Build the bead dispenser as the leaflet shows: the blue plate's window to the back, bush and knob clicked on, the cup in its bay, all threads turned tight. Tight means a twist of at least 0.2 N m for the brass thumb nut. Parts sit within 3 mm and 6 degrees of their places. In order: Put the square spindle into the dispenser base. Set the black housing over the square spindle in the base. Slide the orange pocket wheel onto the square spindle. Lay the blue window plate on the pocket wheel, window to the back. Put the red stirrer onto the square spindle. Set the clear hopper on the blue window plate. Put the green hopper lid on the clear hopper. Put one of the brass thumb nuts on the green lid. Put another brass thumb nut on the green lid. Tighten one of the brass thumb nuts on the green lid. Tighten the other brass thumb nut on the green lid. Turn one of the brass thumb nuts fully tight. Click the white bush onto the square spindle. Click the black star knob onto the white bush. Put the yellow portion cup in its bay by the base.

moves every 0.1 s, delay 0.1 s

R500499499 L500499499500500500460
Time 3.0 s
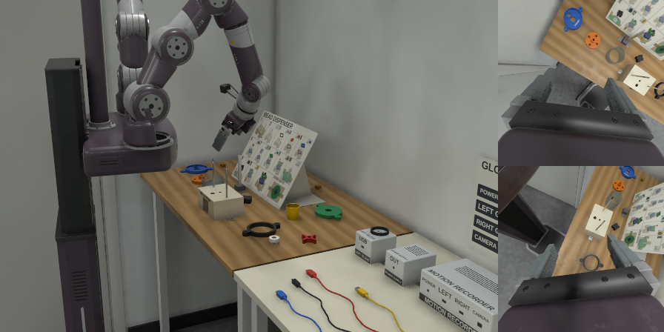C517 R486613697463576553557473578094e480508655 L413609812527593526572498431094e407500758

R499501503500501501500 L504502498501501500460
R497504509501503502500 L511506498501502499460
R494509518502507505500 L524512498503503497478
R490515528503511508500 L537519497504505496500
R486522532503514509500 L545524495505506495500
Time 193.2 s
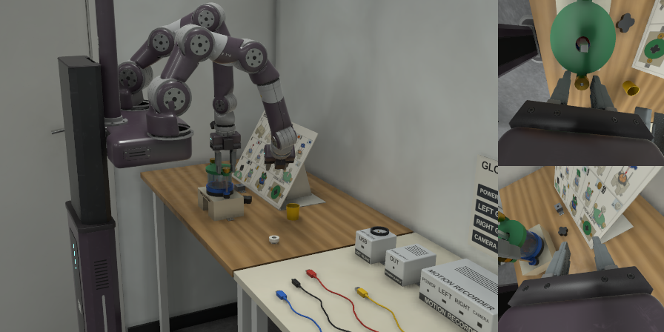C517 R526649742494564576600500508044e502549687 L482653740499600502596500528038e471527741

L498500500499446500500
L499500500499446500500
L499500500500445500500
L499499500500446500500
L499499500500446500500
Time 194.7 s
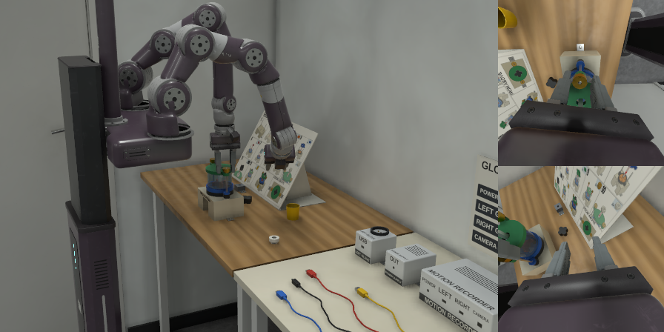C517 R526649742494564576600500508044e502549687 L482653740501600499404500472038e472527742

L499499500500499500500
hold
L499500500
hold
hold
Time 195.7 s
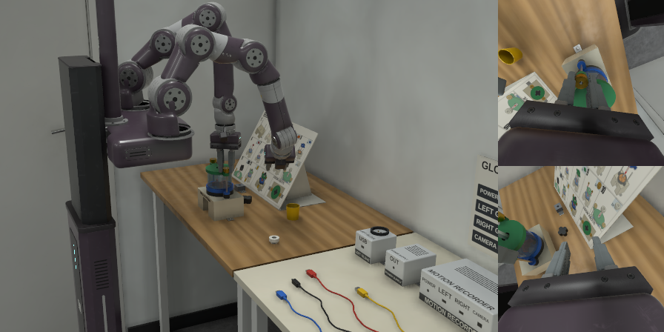C517 R526649742494564576600500508044e502549687 L483653740501600499402501521024e472526743

L496500500500554500500
L496500500500554500500
L495500500500555501500
L495500500500555501500
L495500500500554501500
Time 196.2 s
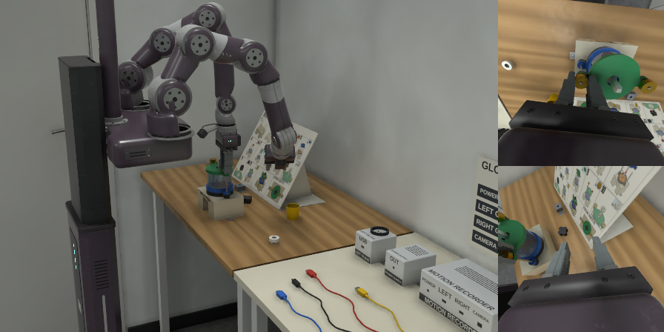C517 R526649742494564576600500508044e502549687 L483653740499600499467501594024e471527743

L495500501501554500500
L495500501501555500500
L495500501501555501500
L495500501501555501500
L496500501501554501500
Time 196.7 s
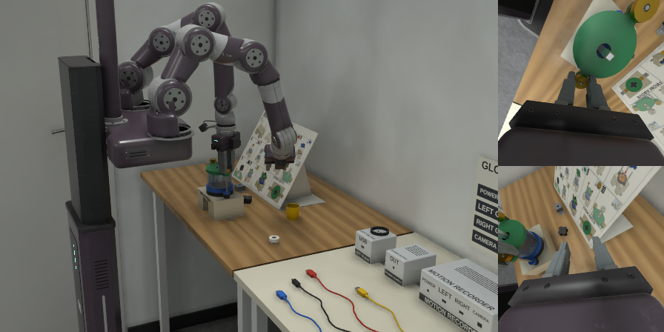C517 R526649742494564576600500508044e502549687 L483653740500600501571500570024e471527742

L496500501501554501500
L496500501501555501500
L496500501501555501500
L496500501501555501500
L496500501500554501500
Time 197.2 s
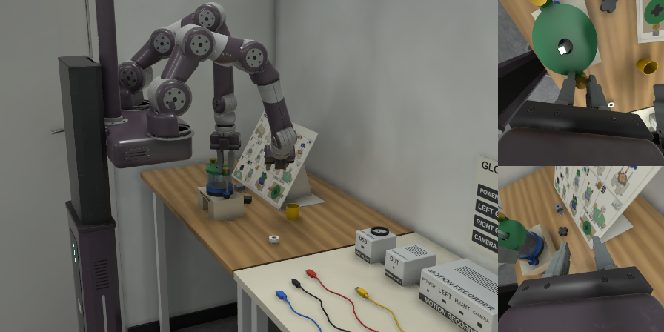C517 R526649742494564576600500508044e502549687 L483653740500600502597500477024e471527741

L497500501500555501500
L497500501500551500500
L497500501500533500500
hold
hold
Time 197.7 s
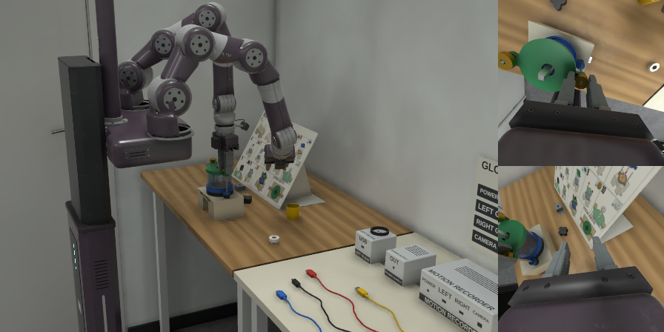C517 R526649742494564576600500508044e502549687 L483653740501600501553500415025e472527741

L497500501500481500513
L497500501500460500500
L497500501500450500500
L498500501500450500500
L499499500500450500500
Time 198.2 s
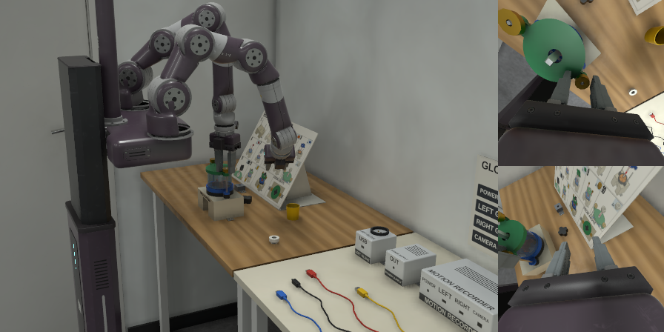C517 R526649742494564576600500508044e502549687 L482653740500600501590500456038e472527741

L498499500500450500500
L498500500500451501500
L498500500500451500500
L498500500500451500500
L498500501500450500500
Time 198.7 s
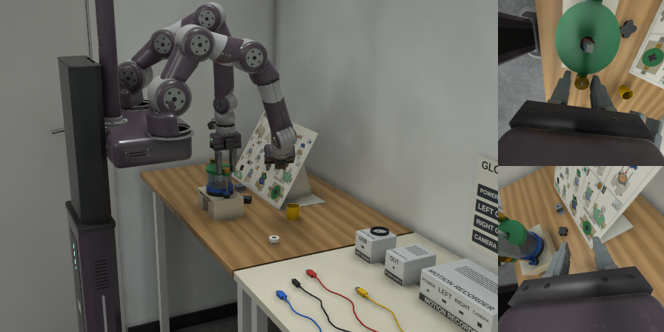C517 R526649742494564576600500508044e502549687 L482653740499600501588500547038e472527741

L498500500500451500500
L498500500500451500500
L499499500500451500500
L499499500500454500500
L499499500500471500500
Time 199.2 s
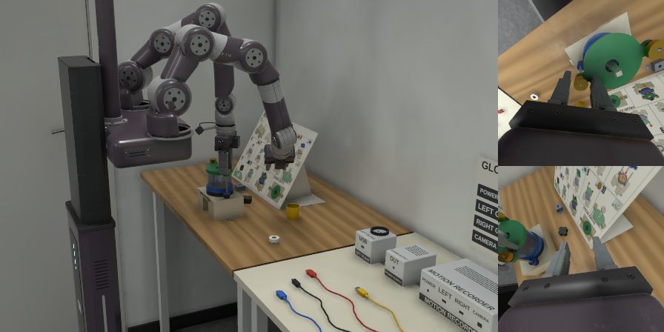C517 R526649742494564576600500508044e502549687 L482653740498600500524500597038e472527742

hold
hold
hold
L499499500500523499462
L499499500500545499500
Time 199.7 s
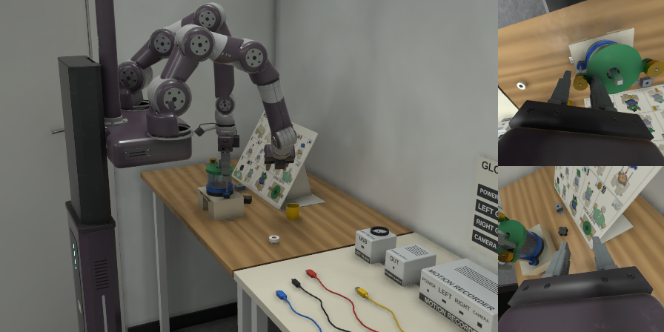C517 R526649742494564576600500508044e502549687 L482653740498600500502500600038e472527742

L499500500500554500500
L499500500500555500500
L499499499500556500500
L498499499500551500500
L498499499500533500500
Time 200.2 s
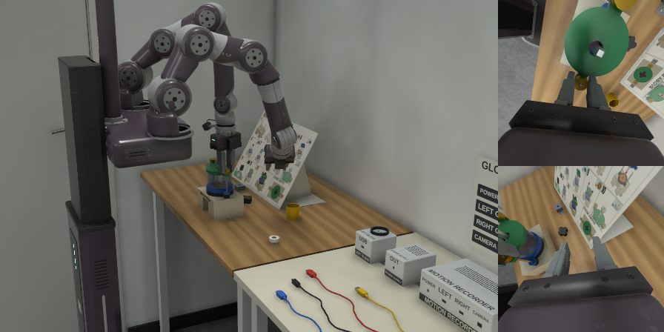C517 R526649742494564576600500508044e502549687 L482653741499600501579500561025e472527742

L497500499500513500500
hold
hold
L497500499500500500519
hold
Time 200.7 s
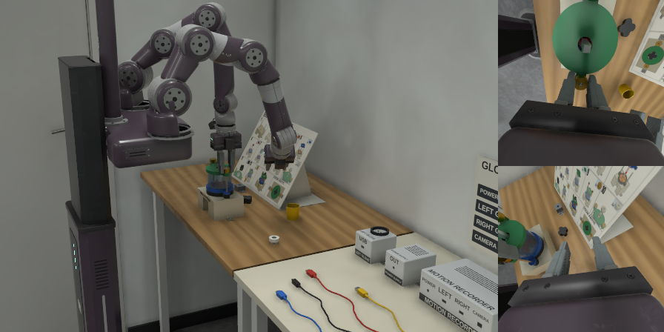C517 R526649742494564576600500508044e502549687 L483653740499600501593500536025e472527742

hold
hold
L498499501500499500500
L498493501500492500500
L498486502500484500500
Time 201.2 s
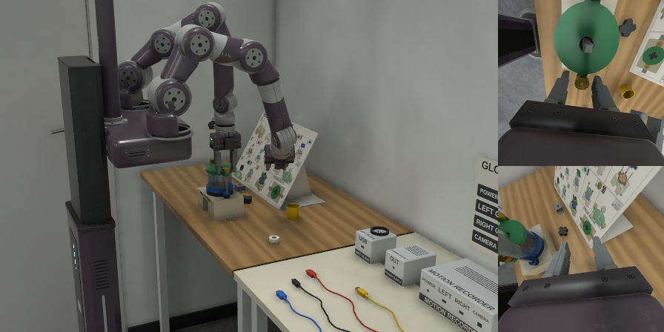C517 R526649742494564576600500508044e502549687 L482653740499600501593500538044e472527741

L495477507500481500500
L491472515500481500500
L485480527500480500500
L481493538500480501500
L479499543500480501500
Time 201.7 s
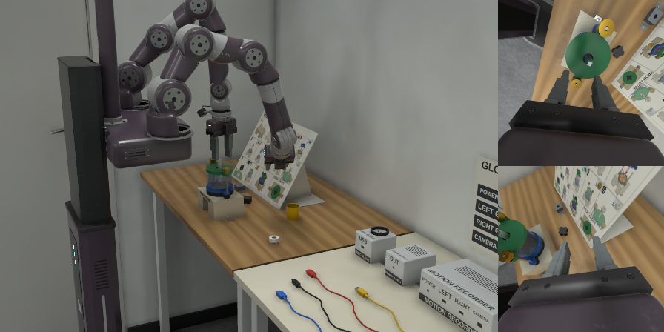C517 R525649742494564576600500508044e502549687 L478642749499600501574500568044e464517748

L480501542500481500500
L483506535500481500500
L487512525500481501500
L493515514501480501500
L499516505501480500500
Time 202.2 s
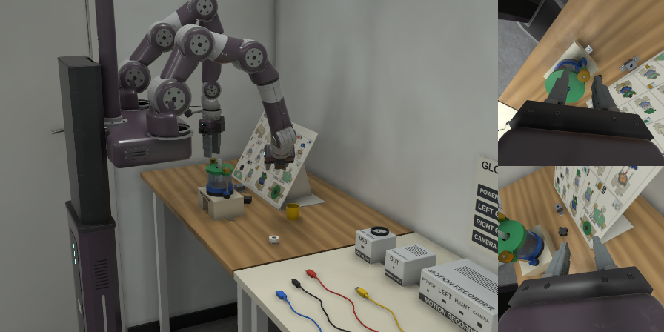C517 R525649742494564576600500508044e502549687 L469647767498600499545502589044e464519765

L500513501501481500500
L499509499501479500500
L498504499500469500500
L499501500500458499500
L499499500500453499500
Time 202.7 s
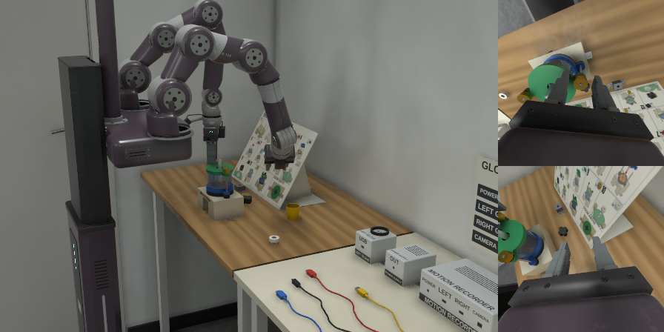C517 R526649742494564576600500508044e502549687 L469652767498600499498501600044e468525767

L499499500500452500500
L499499500500453500500
L499500500500453500500
L499500500500452500500
L499499500500452500500
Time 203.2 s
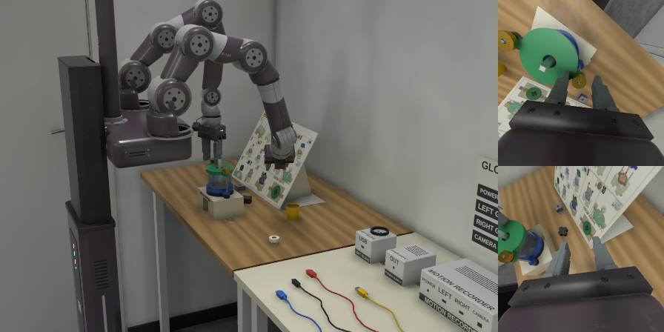C517 R526649742494564576600500508044e502549687 L469652767499600499420500561044e468525768

L499499500500453499500
L499500500500453499500
L499500500500452500500
L499499499500455500500
L499499499500472499500
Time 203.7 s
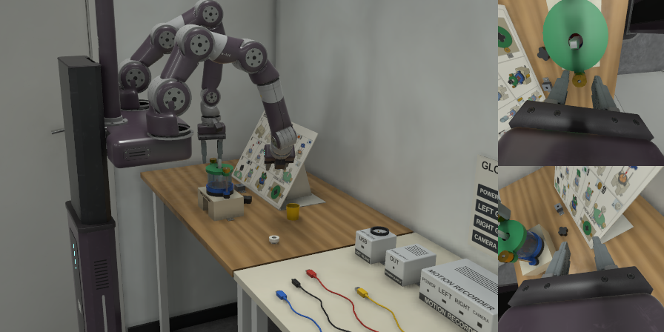C517 R526649742494564576600500508044e502549687 L469652768500600499403500476044e468525768

Le464503491
L499499500500499500500e464503491
L499499500e464503491
Le464503491
Le464503491
Le464503491
Le464503491
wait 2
L500499500500522500460
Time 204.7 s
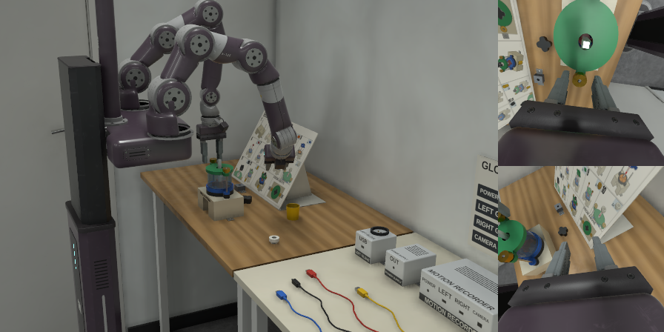C517 R526649742494564576600500508044e502549687 L469652767501600499408500461044e468525768

L500499500500545500460
L500499499500554500468
L497499499500554500500
L498499499500554500500
L498498499501555500500
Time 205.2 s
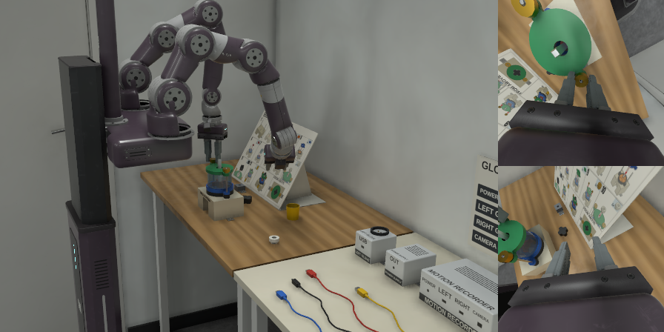C517 R526649742494564576600500508044e502549687 L470652768500600499409501541025e468525768

L497498499501555500500
L497498499500555501500
L497498499500555501500
L496498500500555501500
L496498500501554500500
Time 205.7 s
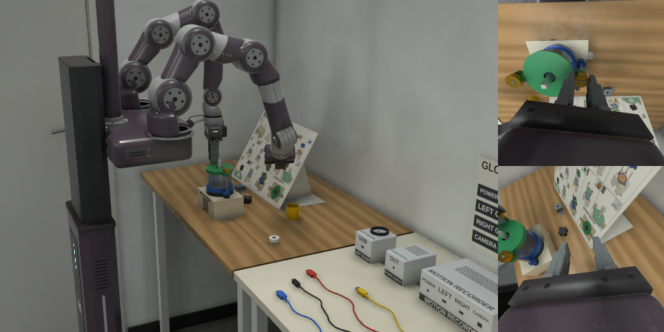C517 R526649742494564576600500508044e502549687 L471652767499600499487501599025e465525767

L497498501501554500500
L498498501500555500500
L498498501500554500500
L498498500501554500500
L498498500501555500500
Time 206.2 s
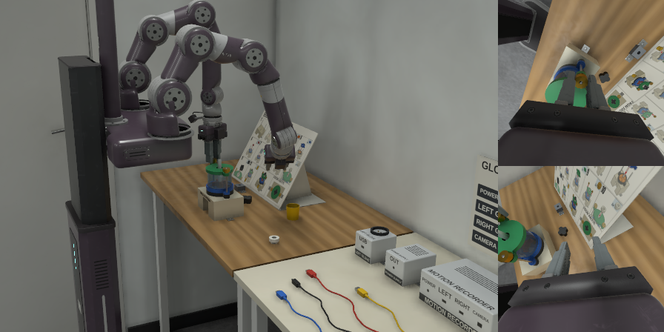C517 R526649742494564576600500508044e502549687 L470652767499600500570501571024e462525765

L498498500500555500500
L498498500500554500500
L498498500500554500500
L498498500500551500500
L498499499500532500500
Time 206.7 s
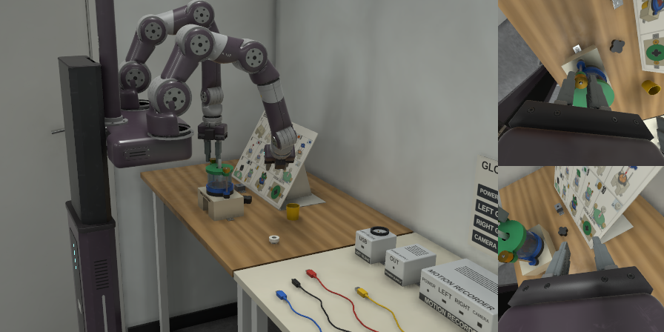C517 R526649742494564576600500508044e502549687 L470652768500600501595501469025e461525765

L498499499500512500500
hold
hold
L497499499500500500520
hold
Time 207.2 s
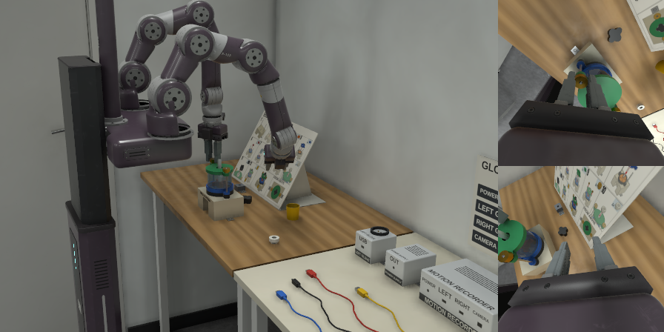C517 R526649742494564576600500508044e502549687 L471652768500600501588501452024e461525765

hold
L499499500
L500500500500488500500
L500500500500467500500
L499499500500452500500
